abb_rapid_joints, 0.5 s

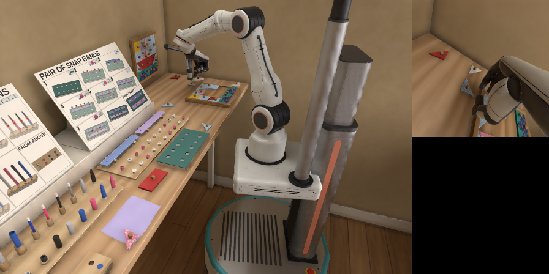R joints 43 20 94 -62 65 70, 442 -514 54, 0 -4 -100, -31 -95 4, 5, tips 24 48 154, 25 86 157, 9 62 105, -14 57 94, -31 56 85. Torso joints 390. Base. Camera 192 991 640, 10 -84 -54, -99 -12 0
MoveAbsJ [42.6,19.6,94.3,-61.6,65.4,70.0], vmax, fine, tool0;
g_MoveTo 4.6;
Set_thumb [23.8,47.7,154.5];
Set_index [25.1,85.7,156.7];
Set_middle [9.0,61.5,104.9];
Set_ring [-14.2,56.8,93.5];
Set_little [-30.6,55.8,84.7];
Set_torso [390.3];
Set_base [0.0,0.0,0.0];

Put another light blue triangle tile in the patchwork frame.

MoveAbsJ [41.3,32.0,77.8,-67.1,86.5,75.5], vmax, fine, tool0;
Set_thumb [24.0,48.0,154.4];
Set_index [24.9,85.2,156.4];
Set_middle [8.9,61.8,105.3];
Set_ring [-14.3,56.8,93.4];
Set_little [-29.7,55.9,84.1];
